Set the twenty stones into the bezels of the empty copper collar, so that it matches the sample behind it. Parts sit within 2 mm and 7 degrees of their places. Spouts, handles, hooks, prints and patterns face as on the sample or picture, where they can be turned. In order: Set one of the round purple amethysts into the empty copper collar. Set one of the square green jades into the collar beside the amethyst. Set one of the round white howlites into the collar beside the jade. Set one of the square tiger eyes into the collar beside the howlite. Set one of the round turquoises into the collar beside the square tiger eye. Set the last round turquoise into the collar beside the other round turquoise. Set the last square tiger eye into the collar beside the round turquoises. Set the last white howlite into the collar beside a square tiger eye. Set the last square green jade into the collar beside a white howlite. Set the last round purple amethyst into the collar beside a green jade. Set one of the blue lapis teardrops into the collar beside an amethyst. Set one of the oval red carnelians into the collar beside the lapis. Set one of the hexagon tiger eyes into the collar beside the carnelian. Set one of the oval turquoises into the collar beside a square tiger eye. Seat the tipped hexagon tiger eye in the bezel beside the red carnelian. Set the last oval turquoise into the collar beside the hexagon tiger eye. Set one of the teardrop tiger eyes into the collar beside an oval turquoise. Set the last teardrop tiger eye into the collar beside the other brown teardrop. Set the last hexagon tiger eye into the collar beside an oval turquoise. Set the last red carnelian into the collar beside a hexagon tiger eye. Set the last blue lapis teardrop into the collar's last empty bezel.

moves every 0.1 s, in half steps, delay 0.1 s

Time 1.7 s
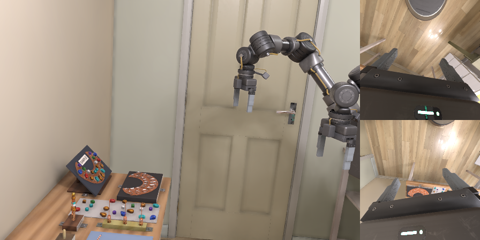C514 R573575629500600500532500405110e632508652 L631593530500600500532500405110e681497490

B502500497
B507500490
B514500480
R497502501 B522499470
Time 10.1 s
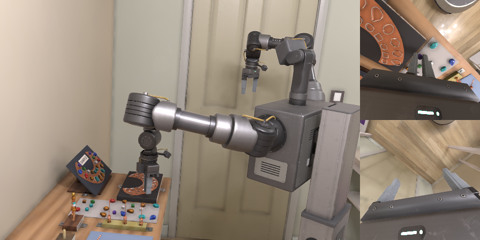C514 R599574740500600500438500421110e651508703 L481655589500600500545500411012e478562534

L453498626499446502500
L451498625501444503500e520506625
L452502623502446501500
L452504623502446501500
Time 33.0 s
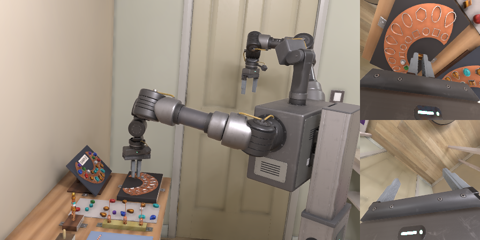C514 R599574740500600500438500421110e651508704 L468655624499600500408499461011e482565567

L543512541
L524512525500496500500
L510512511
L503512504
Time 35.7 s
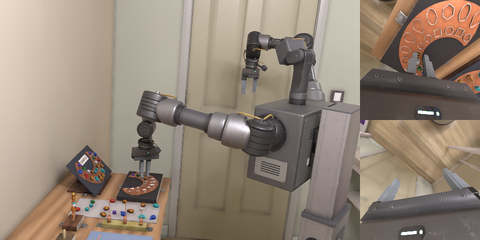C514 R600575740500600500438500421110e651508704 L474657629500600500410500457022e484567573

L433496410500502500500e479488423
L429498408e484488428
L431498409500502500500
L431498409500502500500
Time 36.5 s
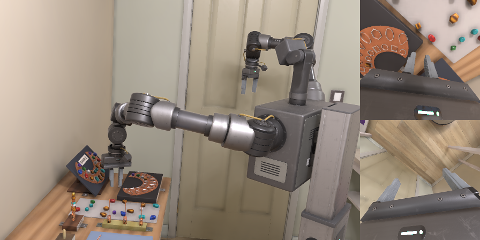C514 R599574740500600500438500421110e651508703 L448655594500600500409500458023e478565545

L435512413
L443518426
L456524443499500502500
L472528462
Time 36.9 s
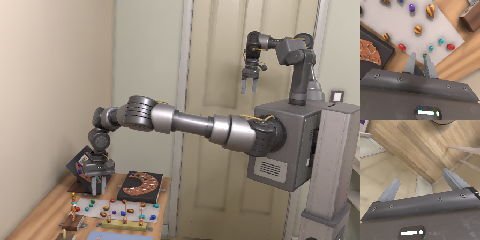C514 R599574740500600500438500421110e651508703 L435657577501600500409501459023e477567538

L485524480
L495514493
hold
hold
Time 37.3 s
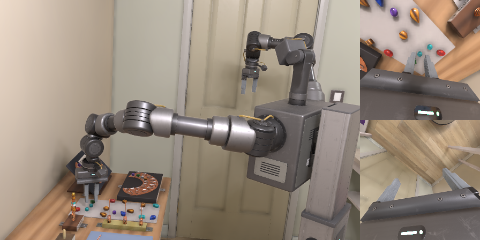C514 R599574740500600500438500421110e651508703 L431662572500600500409500459023e477570537

hold
L500508500500526500500
L500516500500550500500e498512499
L502520501500550500500e498518499
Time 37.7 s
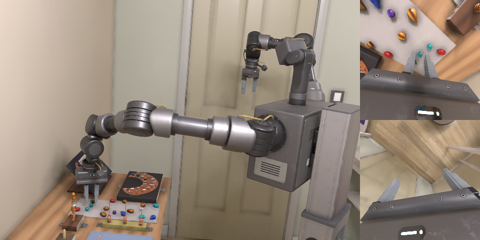C514 R599574740500600500438500421110e651508703 L431663572500600500405500469023e477570537

L500516500500534500500e498518499
L500510500e499510502
L500504500500504500477e500506500
hold
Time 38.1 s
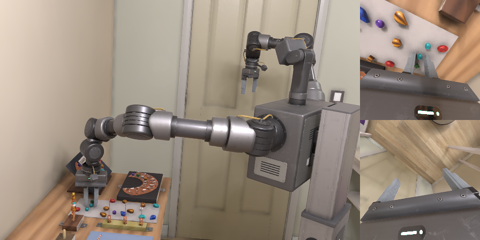C514 R599574740500600500438500421110e651508704 L431666572500600500401500489023e477573538

L500500500500500500500
L500498500
hold
hold
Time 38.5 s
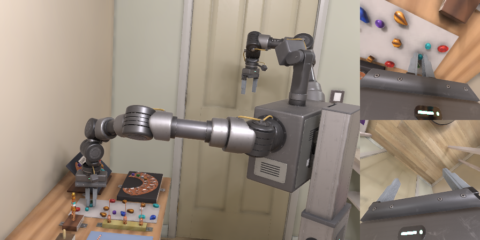C514 R599574740500600500438500421110e650509703 L431666572500600500401500489012e477574538

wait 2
L500482500
L503464504
L520452523500498500500
L542452547500494500500
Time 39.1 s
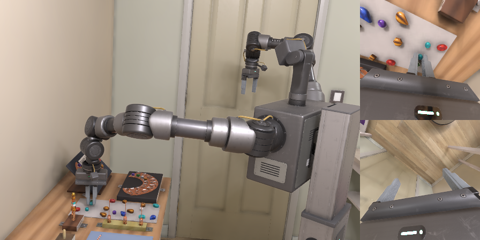C514 R599574740500600500438500421110e650509703 L431663572500600500401500489011e477572537

L563462572500492500500
L577474588498490499500
L585486596500490500500e501486543
L587492600501490498500e505476554
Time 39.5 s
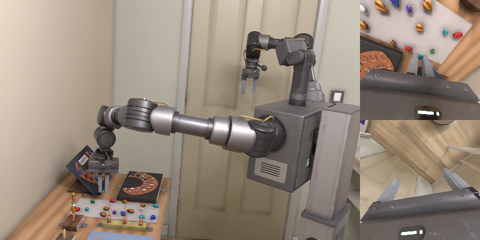C514 R599574740500600500438500421110e650509703 L442655585500600500401499484011e477568539

L586498597501490498500e506482561
L586500597501488498500e508494571
L585502596500488500500
L585504596500490500500
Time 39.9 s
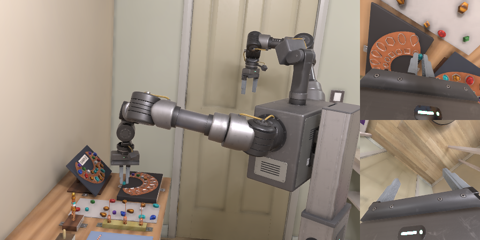C514 R599574740500600500438500421110e651508704 L459654604500600500403500477011e478564550

L576506586501490498500e517496575
L564508571501492498500e519492567
L545510550500494500500e515494547
L527512531
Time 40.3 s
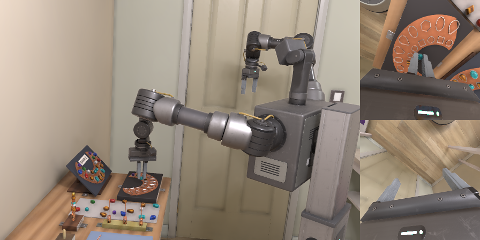C514 R599574740500600500438500421110e651508704 L474656622500600500405500470011e482564565

L512512512
L503512504
L498510499
hold
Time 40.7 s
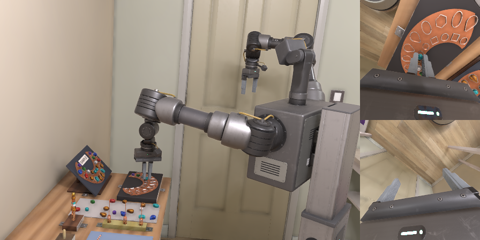C514 R599574740500600500438500421110e651508704 L478658626500600499405500469011e483565570

hold
hold
L501504498500508500500
L501506498502514501500
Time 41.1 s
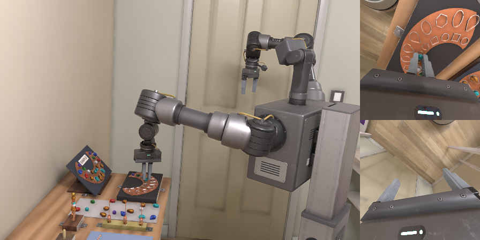C514 R599574740500600500438500421110e651508704 L478659626500600500405500469011e483566570

L501510498502512501500
L500508500
L500510500
L500508500
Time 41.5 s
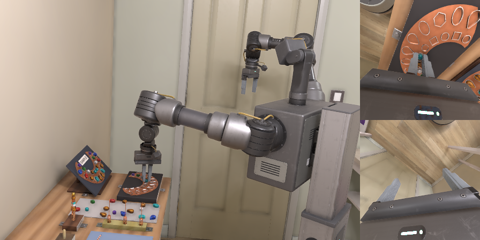C514 R599574740500600500438500421110e651508704 L478660625500600500403500476011e482567569

L500506500
hold
hold
L500502500498500499510
L500502500498500499504
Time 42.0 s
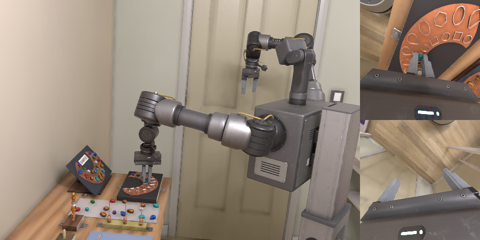C514 R599574740500600500438500421110e651508704 L478661625500600500403500476011e482567569

L500494500
L500478500
L491468487500500500504
L474472465500498500500
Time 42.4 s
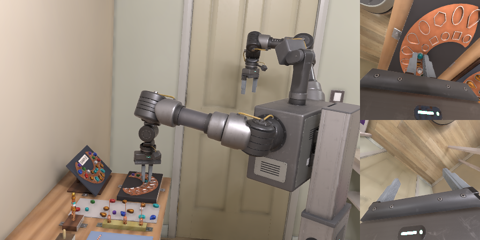C514 R599574740500600500438500421110e651508704 L478660626500600500403500476015e483566570

L454484440500496500500
L438492421500496500500e484486428
L426496409500496500500
L424498404500494500500
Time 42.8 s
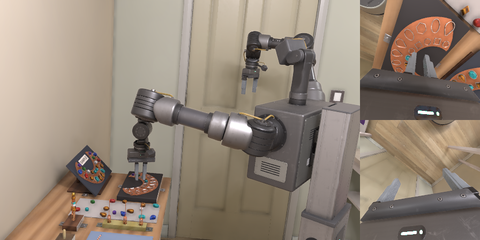C514 R599574740500600500438500421110e651508704 L470656615500600500403500474019e480564560

L424498404500494500500
L424498405500494500500
L424500405500496500500e496498438
L424502404500494500500e498500444
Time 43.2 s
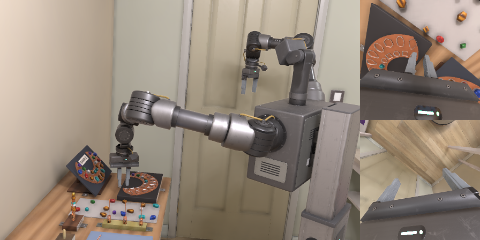C514 R599574740500600500438500421110e651508703 L455655597500600500404500470019e478564545

L426502404e499502451
L426506404500494500500e499508460
L427510412
L437518423499496502500
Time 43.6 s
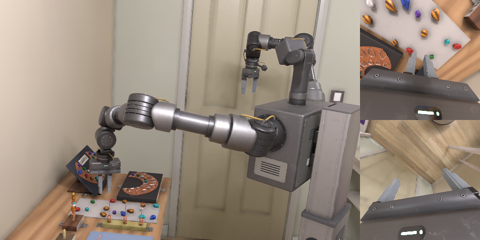C514 R599574740500600500438500421110e651508704 L440656578501600500406501467019e478564535

L454524440499496502500e496532489
L471530459
L484524479
L492512494
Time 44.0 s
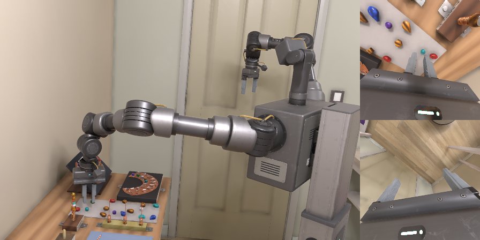C514 R599574740500600500438500421110e651508704 L430661565501600500406501465019e477569532

L500504500
L502500501
hold
hold
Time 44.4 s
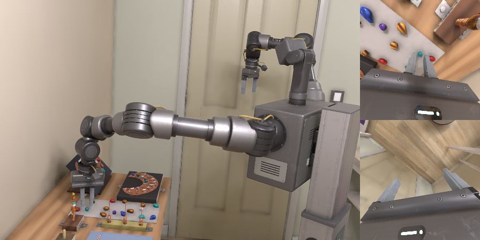C514 R599574740500600500438500421110e651508704 L429662564500600500406500465019e477571532

hold
L500510500500508500500
L500518500500514500500
L500520500500514500500e498520499
L499514502500508500500
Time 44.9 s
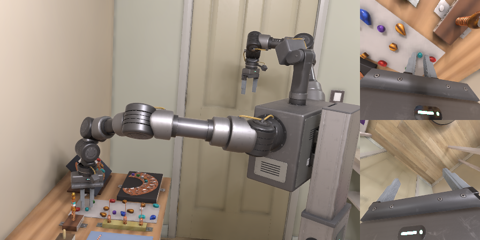C514 R599574740500600500438500421110e651508704 L429664564500600500405500469019e477571532

L500510500500504500500
hold
hold
hold
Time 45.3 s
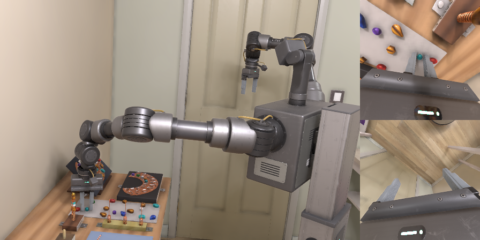C514 R599574740500600500438500421110e650508703 L429666564500600500404500473019e477574533

L500500500500500500481
hold
hold
hold
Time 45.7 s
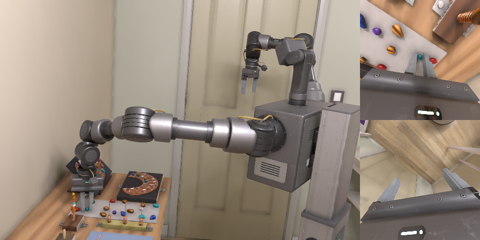C514 R599574740500600500438500421110e650508703 L429666564500600500404500473013e477574533

hold
hold
L500482500
L505464504500502500500
L522452524500508500500
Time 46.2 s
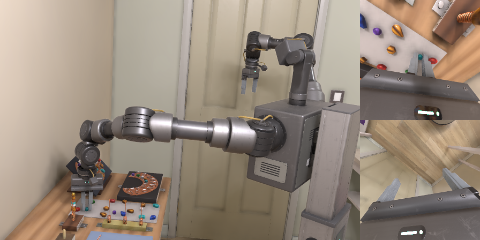C514 R599574740500600500438500421110e650508703 L429665564500600500404500473011e477573532

L544452548500516500500
L565462573500526500500
L580474592500532500500
L588486598498536499500
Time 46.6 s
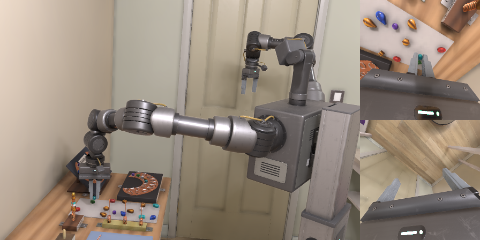C514 R599574740500600500438500421110e650508703 L436656572500600500401500483011e477567531

L589492601500536500500e501484549
L587496600501536498500e502486556
L589500601501536498500e504490566
L591502602501536498500e506496576
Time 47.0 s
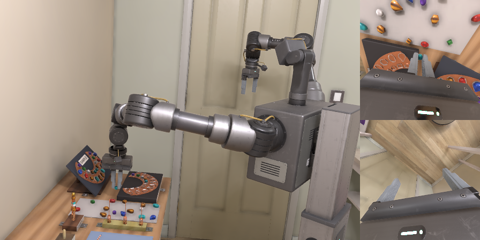C514 R599574740500600500438500421110e651508703 L453654592499600500400499508011e478564540

L586504597500534500500e509496578
L577506588500530500500
L566510574501526498500
L546510551501518498500
